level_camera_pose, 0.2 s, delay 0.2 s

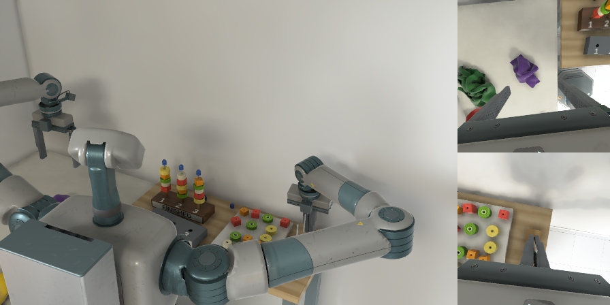R 266 1011 1321, 11 97 23, 90 0 -44, 3. L -556 860 1491, 0 100 0, 92 0 -40, 128. Base. Camera 1090, 0 49 87, 100 -1 0
R567753580511597523590500456003 L361715623500600500592500460128 B500500500

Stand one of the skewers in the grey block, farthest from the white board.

R564738581511597523590500456000
